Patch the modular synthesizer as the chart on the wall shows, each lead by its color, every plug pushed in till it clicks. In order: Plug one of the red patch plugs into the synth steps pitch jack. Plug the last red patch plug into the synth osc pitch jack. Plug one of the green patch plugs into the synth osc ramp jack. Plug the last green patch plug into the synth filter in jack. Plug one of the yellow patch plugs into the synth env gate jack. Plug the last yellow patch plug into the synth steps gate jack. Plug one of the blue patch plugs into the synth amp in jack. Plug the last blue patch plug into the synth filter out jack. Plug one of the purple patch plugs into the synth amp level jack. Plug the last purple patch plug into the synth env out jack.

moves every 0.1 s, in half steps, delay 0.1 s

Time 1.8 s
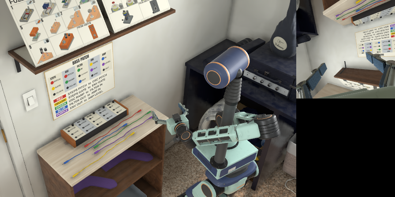C538 R527801614466511593407511465138e629755532

hold
R499498498
R497494493502498499500
R491488482502492499500
R485480469504488499500e518486516
R481470454506484498500e522480524
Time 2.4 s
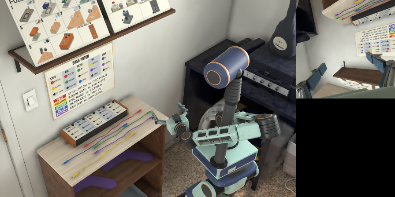C538 R526799612463511592408512462138e630754533

R476462442507478497500e531476532
R475450428512474498500e533474538
R476442416514472499500e534472542
R476434404516468500500e535470549
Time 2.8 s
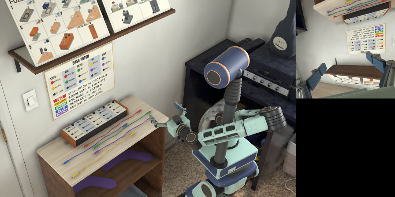C538 R522791599450507586415516449138e636749540

R479422391515464503500e535466556
R487414382517462505500e533464563
R497404372518458509500e528462570
R507394366518456513500e522462575
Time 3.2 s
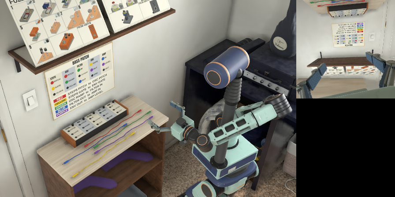C538 R517774576429498571431522431138e643741553

R520388363518456516500e513464577
R532382364515458519500e504464579
R546376365513458523500e493466577
R557374374510458525500e485468574
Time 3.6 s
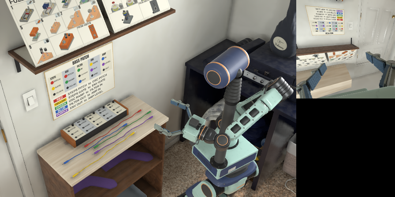C538 R522751547412483544453525415138e646732570

R568374383507460528500e477470570
R577374394505462529500e471472562
R584374404502462532500e464474557
R588374418500466531500e461478547
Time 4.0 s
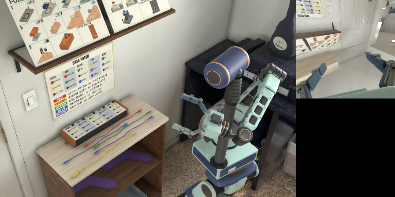C538 R536723522407465516476523406138e641725586

R593372430497468531500e457482540
R594372445494472533500e460486530
R595372459492474535500e462488523
R591378473491478533500e465490518
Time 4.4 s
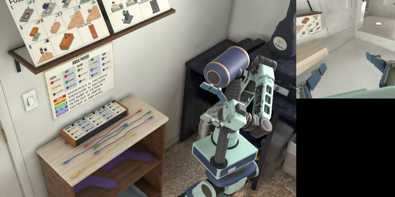C538 R556696507416447496494517402138e632721595

R588386485491482533500e469492512
R582398496490486532500e473494509
R574410502489488527500e477496506
R562424507490492523500e480496504
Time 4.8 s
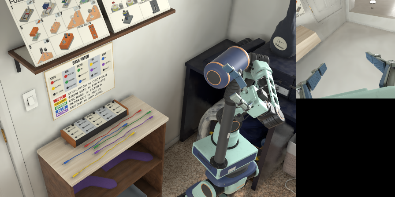C538 R574672504430429490504509401138e625719598

R552438510492494519500e483498501
R540454509493494516500e488498502
R529466507494496512500e492498499
R517482505
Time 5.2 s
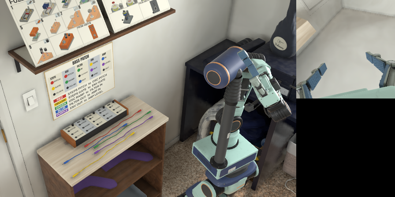C538 R586658506441420492509504400138e621718599

R507492502498500504500
hold
hold
hold
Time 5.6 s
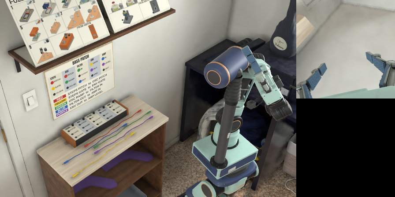C538 R588655506443418493509502400138e620718599

hold
hold
R502496499
R504492499503500503500
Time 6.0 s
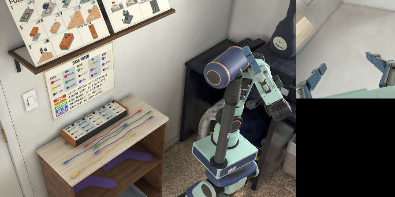C538 R588655506443418493509502400138e620718598

R507486497502500506500
R512482496502500509500
R509478492503500510500
R515474493506500513500
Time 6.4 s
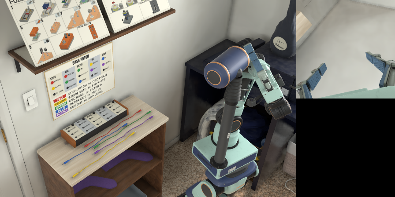C538 R590651505448415491509505400138e620718599

R522468492507500515500e518504503
R522466490507502518500e517504502
R524464486508502519500e516502500
R529462485510504522500e517502502
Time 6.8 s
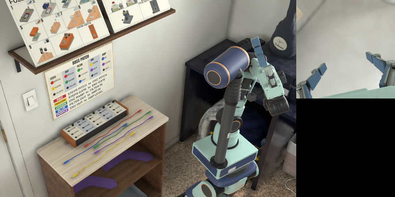C538 R594645503458410488507510401138e623719599

R535462482512506524500e518504501
R536462478516506526500e521504501
R540464473517508527500e523504500
R541468472518510529500e523506497
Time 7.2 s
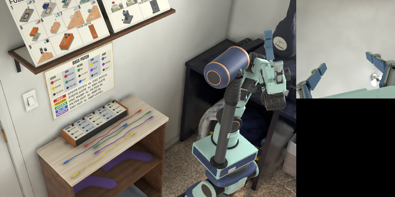C538 R602636499474405481499520402138e626719599

R542472463522514531500e526506497
R540476460525518531500e526506494
R537482457527520530500e528508493
R532492451528524531500e528510490
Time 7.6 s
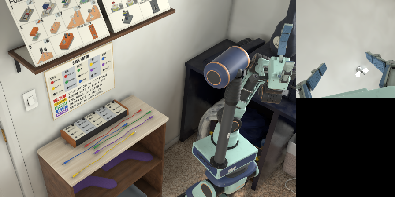C538 R611630491492406467482534408138e631720597

R526498443532530533500e527508486
R513506440534534532500e527510486
R501514440535540531500e526510481
R487520439537546529500e528512477
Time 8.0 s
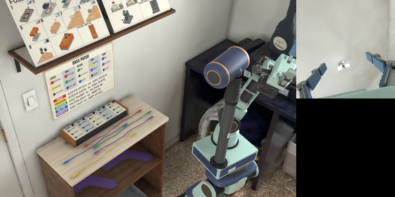C538 R615631477504418444447546429138e638723593

R469522440535552528500e527514473
R450526445535558528500e526514469
R431528456534562526500e525516467
R416524473533568525500e524518463
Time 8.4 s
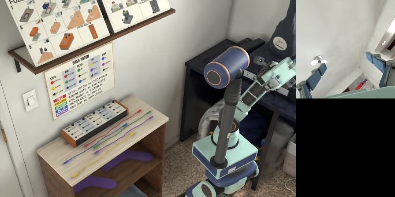C538 R608635466494432427419546464138e643725588

R406518489530574522500e521520460
R403510507525578521500
R406502527519578518500
R414496546514580517500
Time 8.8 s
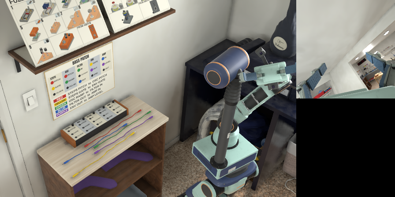C538 R588639464462444426408532522138e647729579

R435486563507578518500e521532447
R459480574500578516500e517532448
R480474590493578516500e514534447
R502476601487574516500e514536447
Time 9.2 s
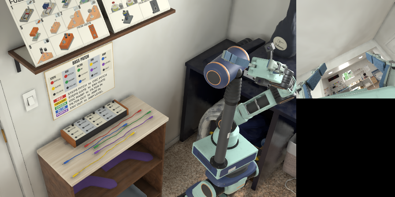C538 R575636478434440455433521571138e651735569

R515480617482572512500e512536452
R513492644478572502500e509530460
R492510681479572486500e505518478
R460530702484564464500e502502499
